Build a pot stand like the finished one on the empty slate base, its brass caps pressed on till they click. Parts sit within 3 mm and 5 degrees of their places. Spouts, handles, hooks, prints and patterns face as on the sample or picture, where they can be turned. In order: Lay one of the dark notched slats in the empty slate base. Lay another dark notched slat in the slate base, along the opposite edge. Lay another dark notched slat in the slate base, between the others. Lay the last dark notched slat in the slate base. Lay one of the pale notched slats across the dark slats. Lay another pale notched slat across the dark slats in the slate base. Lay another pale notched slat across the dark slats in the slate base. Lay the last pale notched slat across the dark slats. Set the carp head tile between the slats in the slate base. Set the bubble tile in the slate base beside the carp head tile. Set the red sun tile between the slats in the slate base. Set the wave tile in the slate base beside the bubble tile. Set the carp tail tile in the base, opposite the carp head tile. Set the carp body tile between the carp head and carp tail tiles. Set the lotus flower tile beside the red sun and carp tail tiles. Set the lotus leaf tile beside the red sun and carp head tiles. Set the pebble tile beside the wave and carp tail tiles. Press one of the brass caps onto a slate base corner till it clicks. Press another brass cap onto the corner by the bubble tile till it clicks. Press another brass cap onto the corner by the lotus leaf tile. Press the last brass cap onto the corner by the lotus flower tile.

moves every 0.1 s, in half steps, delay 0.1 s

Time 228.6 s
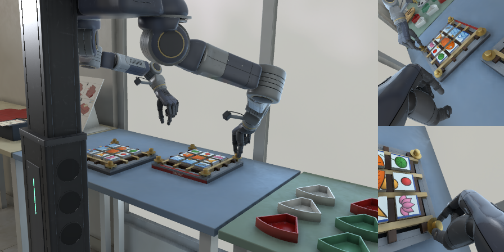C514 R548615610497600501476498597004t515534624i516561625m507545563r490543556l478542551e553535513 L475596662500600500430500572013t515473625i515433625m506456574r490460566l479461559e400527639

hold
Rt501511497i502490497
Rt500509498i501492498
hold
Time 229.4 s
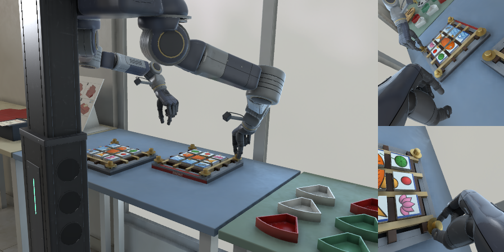C514 R548615610497600502476498597004t515533624i515561625m507545563r490543556l478542551e552536513 L475596662500600500430500572013t515473625i515433625m506456574r490460566l479461559e400527639

R499526498t501513496i502489496
R499530498
R499534496
R499536496
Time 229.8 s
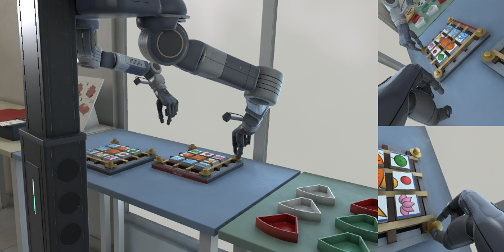C514 R548615610497600502477498597005t516533624i516560625m507545563r490543556l478542551e552537514 L474595662500600500430500572013t515473625i515433625m506456574r490460566l479461559e401527639

hold
R499538496
hold
hold
R500508500
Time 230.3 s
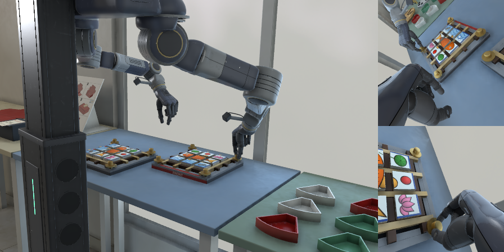C514 R548615611497600501477498597005t516533624i516560625m507545563r490543556l478542551e552537514 L474596662500600500430500572013t515473625i515433625m506456574r490460566l479461559e401527639

R499512496
R497506497
R496500495
R497498497
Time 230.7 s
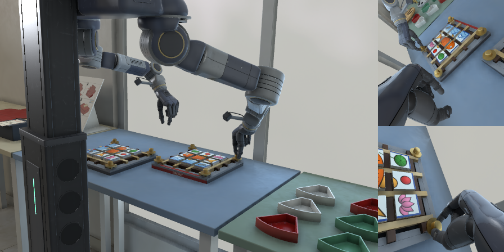C514 R548615611497600500476499597004t516533624i516560625m507545563r490543556l478542551e552536514 L475596662500600500430500572013t515473625i515433625m506456574r490460566l479461559e401527639

hold
Rt501512496
Rt501511497i501491498
Rt500506498i500496499l501500501
R497496499m500500501r500500501
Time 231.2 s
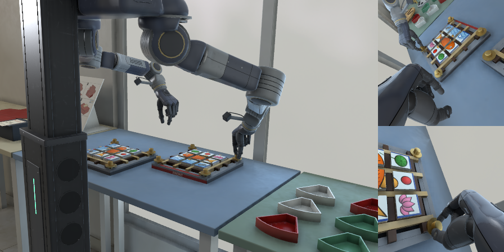C514 R548615610497600501476498597005t515533624i515561625m507545563r490543556l478542551e552536513 L475596662500600500430500572013t515473625i515433625m506456574r490460566l479461559e400527639

R499494498t501506499m500500502r500500502l501499502
R499492498
Rt501508498i501493498
Rt501509498i501492498
Rt501510497i501491498m500500499r500500499l500501499
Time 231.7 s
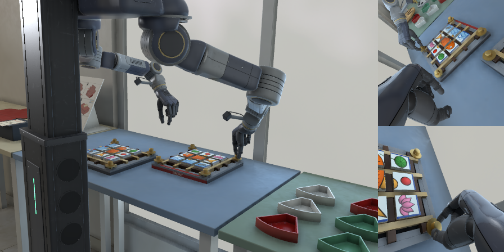C514 R548615610497600501476498597005t516533625i516561625m507545564r490543558l479541553e552536513 L475596662500600500430500572013t515473625i515433625m506456574r490460566l479461559e400527639

Rt501511497i501490497r500500498
Rt502513496i502489496
Rt501510497i501491497
Rt500503499i500497499r500500501
R497498497t500499500i500501500
Rt500498500i500503500
R499496496t500497500i499504500
R500488496t500496500i499504500
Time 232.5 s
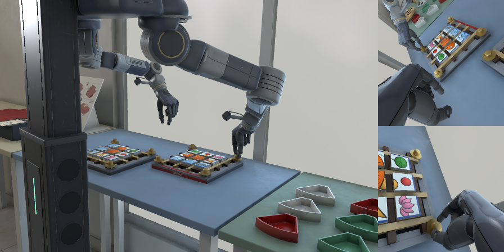C514 R548614611497600501476498597008t515530625i516562625m507545564r490542557l478542552e552536513 L475596662500600500430500572013t515473625i515433625m506456574r490460566l479461559e400527639

R501476497i500503500m500501503r500498503l500499501
R501456497i500502500m500499504r500498504l501497503e512468497
R502436493m500497506r500498504l500499503
R506420478499500498500m500499506r500498503l500499505
